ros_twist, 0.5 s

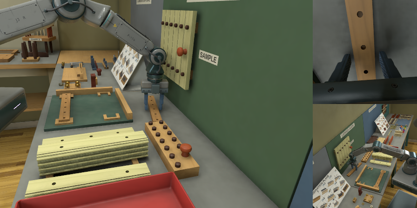R 680 234 825, 0 0 -100, 100 3 0, 53. Base. Camera 581 -662 1212, 11 92 -38, 99 -10 5

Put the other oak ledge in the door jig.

twist: {linear: {x: -0.001, y: -0.001, z: 0.016}, angular: {x: 0.00, y: 0.00, z: 0.00}}
gripper: {position: 0.022}
cmd_vel: {linear: {x: 0.000, y: 0.000}, angular: {z: 0.000}}
